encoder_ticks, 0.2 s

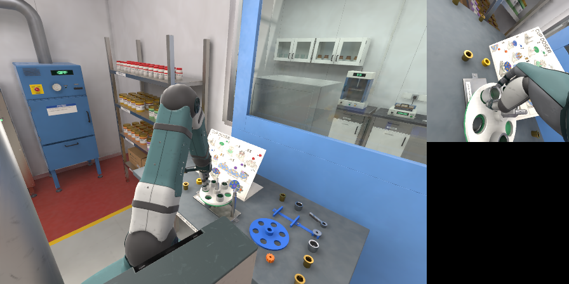R joints 51 27 119 -4 -12, 396 -409 123, -8 -10 -99, 75 -67 0, 20, tips 15 22 125, 15 69 125, 6 44 63. Torso joints 718. Base. Camera -281 113 729, 71 -58 -40, -62 -78 5
2633,2356,3406,2001,1909,20,15,22,125,15,69,125,6,44,63,718,0,0,2048

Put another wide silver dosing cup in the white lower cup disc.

2633,2375,3406,1983,1911,5,16,33,123,17,57,123,6,44,63,718,0,0,2048
